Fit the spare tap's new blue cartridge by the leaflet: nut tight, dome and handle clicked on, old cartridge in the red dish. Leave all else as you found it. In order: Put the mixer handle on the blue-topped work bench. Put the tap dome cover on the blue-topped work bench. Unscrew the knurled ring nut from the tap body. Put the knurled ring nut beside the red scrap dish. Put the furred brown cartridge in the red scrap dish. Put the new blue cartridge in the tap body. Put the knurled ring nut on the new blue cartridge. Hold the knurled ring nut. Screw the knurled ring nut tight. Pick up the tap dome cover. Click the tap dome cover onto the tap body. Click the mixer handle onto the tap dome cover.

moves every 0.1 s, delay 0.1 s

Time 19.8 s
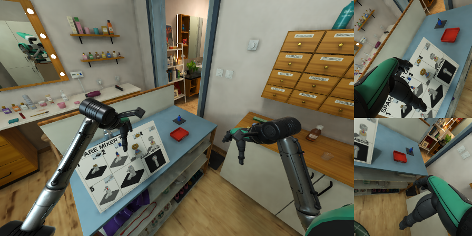C533 R559595339500600501482499598096t515488623i521606624m504606625r487607622l472604602e583605257 L449587348501600500517500401096t515512623i521394624m504394625r487393622l472396602e417592267 E489533

hold
hold
hold
hold
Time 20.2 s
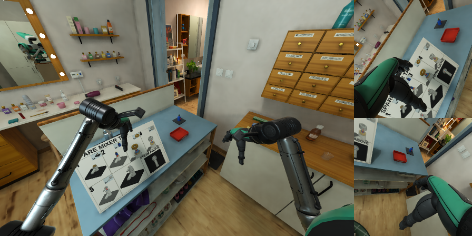C533 R559595339499600501482499598096t515488623i521606624m504606625r487607622l472604602e583605256 L449587348501600500517500401096t515512623i521394624m504394625r487393622l472396602e417592266 E489533

hold
B502498501
B505494502
B510488504
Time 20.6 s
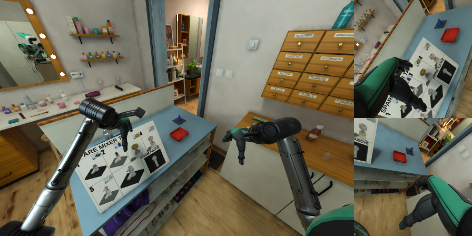C533 R559595339500600501482499598096t515488623i521606624m504606625r487607622l472604602e583605257 L449587348501600500517500401096t515512623i521394624m504394625r487393622l472396602e417592267 E489533

B515482507
B520477509
B525472511
B529467513
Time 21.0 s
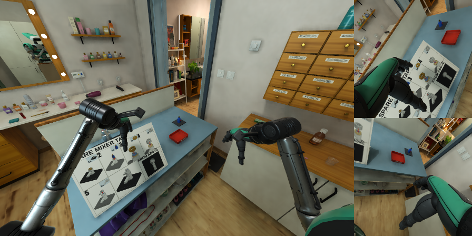C533 R559594339500600501482499598096t515488623i521606624m504606625r487607622l472604602e584606257 L449587348501600500517500401096t515512623i521394624m504394625r487393622l472396602e417592267 E489533

B533463515
B536460516
B539456517
B541453518
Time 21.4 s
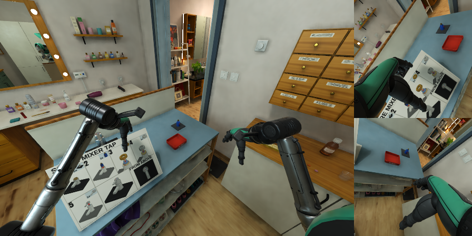C533 R559594339500600501482499598096t515488623i521606624m504606625r487607622l472604602e584605257 L449587348501600500517500401096t515512623i521394624m504394625r487393622l472396602e417592267 E489533

B543451519
B544450520
B545449519
B544450520
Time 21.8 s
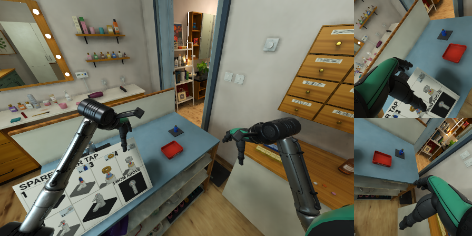C533 R556595337499600500482500598096t515488623i521606624m504606625r487607622l472604602e579605253 L447587346500600500517500401096t515512623i521394624m504394625r487393622l472396602e411591262 E489533

B543452521
B541455522
B540455518
B538455516
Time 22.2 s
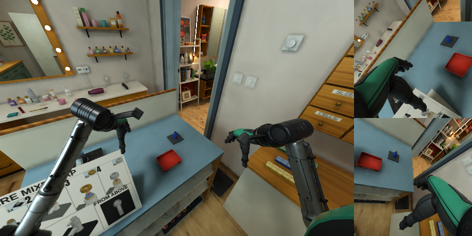C534 R560593332501600500482500598096t515488623i521606624m504606625r487607622l472604602e589604245 L451587341502600500517499402096t515512623i521394624m504394625r487393622l472396602e421591256 E489533

B536457514
B534461513
B530467513
B525474511
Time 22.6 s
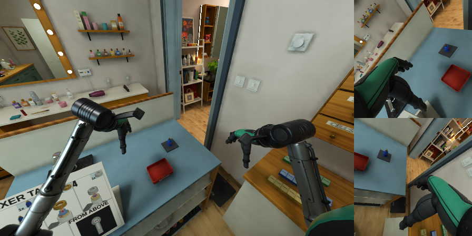C534 R559594331499600500482500598096t515488623i521606624m504606625r487607622l472604602e582604244 L450586340500600500517500401096t515512623i521394624m504394625r487393622l472396602e415591256 E489533

B520479509
B515483506
R503501496 B510488504
B505494502
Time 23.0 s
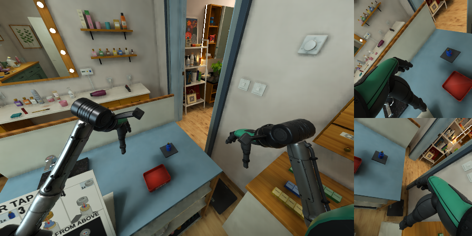C534 R560593332500600500482499598096t515488623i521606624m504606625r487607622l472604602e585604246 L450586341500600500517500401096t515512623i521394624m504394625r487393622l472396602e417591258 E489533

hold
hold
hold
hold
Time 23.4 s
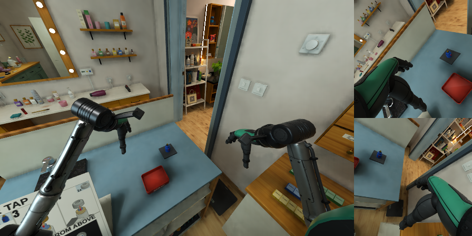C534 R560593331500600500482500598096t515488623i521606624m504606625r487607622l472604602e585604245 L450586341501600500517500401096t515512623i521394624m504394625r487393622l472396602e417591257 E489533

hold
hold
hold
hold
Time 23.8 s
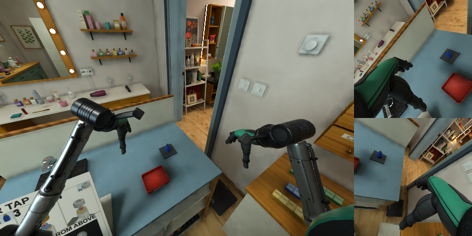C534 R560593332500600500482499598096t515488623i521606624m504606625r487607622l472604602e584604245 L450586341500600500517500401096t515512623i521394624m504394625r487393622l472396602e417591257 E489533

hold
R501500497500500500500 L500500497
R501503498 L501503498
R501508498e504502517 L501508498e505503508
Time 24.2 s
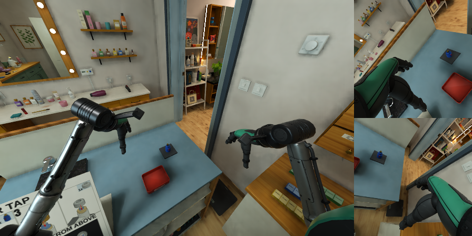C534 R560593332500600500482500598096t515488623i521606624m504606625r487607622l472604602e585604246 L450586341501600500517500401096t515512623i521394624m504394625r487393622l472396602e417591257 E489533

R501514498e505508517 L500514498e507511509
R501521498e505515517 L500520498e507517510
R501524498e504518516 L500523498e506519509
R501527498e503519514 L500526498e506521508
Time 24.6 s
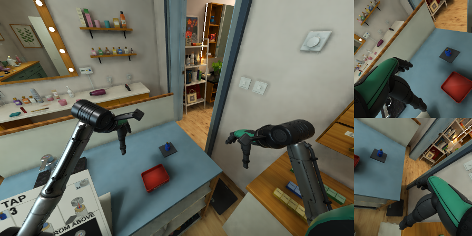C534 R560594331500600500482500598096t515488623i521606624m504606625r487607622l472604602e587604245 L450587340501600500517500401096t515512623i521394624m504394625r487393622l472396602e418592256 E489533

R500526498e503519515 L500525499e505520508
R500523498e503518517 L501523499e505519510
R501522498500500500500e502518519 L501522498e505518511
R501520498e502518520 L500520498e504518512
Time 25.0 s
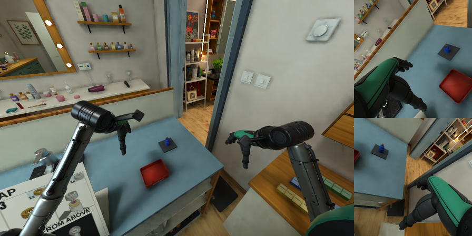C535 R560595330500600500482500598096t515488623i521606624m504606625r487607622l472604602e588603242 L451588340501600500517500401096t515512623i521394624m504394625r487393622l472396602e419593255 E489533

R500520498e502519520 L500520498e504518512
R500523498e502519517 L500522499e505519511
R501522498e502519517 L500521499e505519511
R501521498e502518518 L500520498e504518511
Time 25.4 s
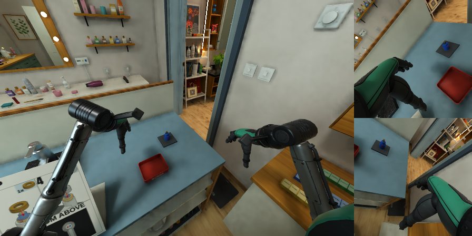C536 R560594329500600500482500598096t515488623i521606624m504606625r487607622l472604602e590602241 L451587338501600500517500401096t515512623i521394624m504394625r487393622l472396602e420594254 E489533

R501521498e502518519 L501520498e503518511
R501522498e503518518 L500521498e504519511
R501523498e503519517 L500523498e504520511
R500522498e503519518 L500522498e504520511
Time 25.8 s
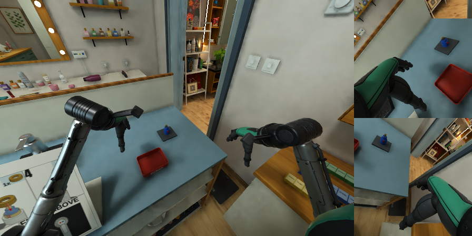C537 R561593326501600500482500598096t515488623i521606624m504606625r487607622l472604602e591601239 L451586336501600500517500401096t515512623i521394624m504394625r487393622l472396602e421594253 E489533

R500521498e503519518 L501520499e504520512
R501518498e504518520 L501517499e505519514
R501513498e505515523 L501513498e505516515
R501506498e505507521 Le504508512
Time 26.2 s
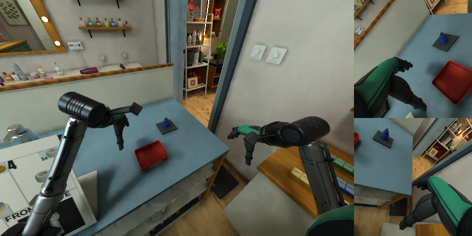C539 R562592323500600500482500598096t515488623i521606624m504606625r487607622l472604602e593600237 L452585333501600500517500401096t515512623i521394624m504394625r487393622l472396602e423594252 E489533

Re504499517
hold
L500502497
hold
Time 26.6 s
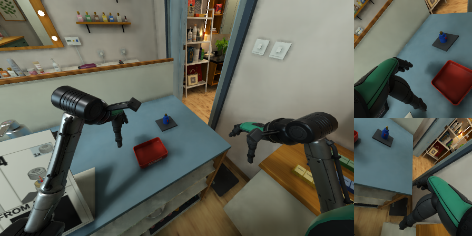C539 R562590322500600500482500598096t515488623i521606624m504606625r487607622l472604602e594599238 L452582331501600500517500401096t515512623i521394624m504394625r487393622l472396602e424594253 E489533

hold
E510500
E535499
E568497
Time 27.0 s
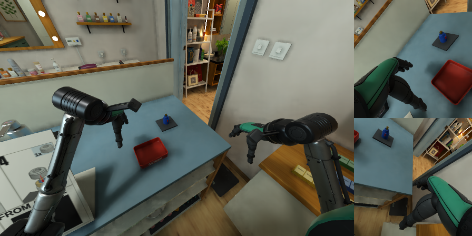C539 R563590322500600500483500599096t515488623i521606624m504606625r487607622l472604602e594599237 L453583332501600500516500401096t515512623i521394624m504394625r487393622l472396602e424594253 E490533

E598496
E613496
E610496
E586497
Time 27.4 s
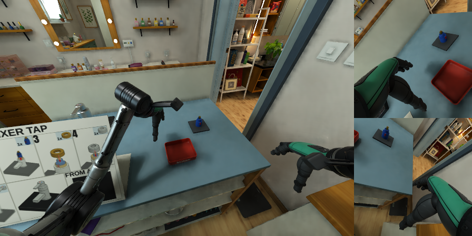C539 R589590295500600500517500599096t515488623i521606624m504606625r487607622l472604602e590599205 L489583342501600500482500402096t515512623i521394624m504394625r487393622l472396602e435594278 E510533

E552498
hold
hold
hold
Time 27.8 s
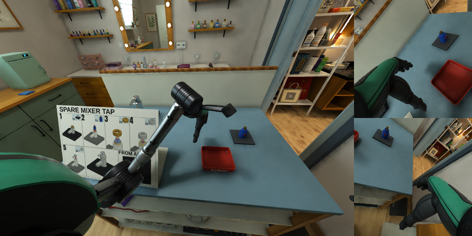C537 R604591266500600500545500589096t515488623i521606624m504606625r487607622l472604602e578599180 L522583340501600500454500411096t515512623i521394624m504394625r487393622l472396602e452594294 E527532

hold
hold
hold
L492508495506500497500
L485515492513500494500
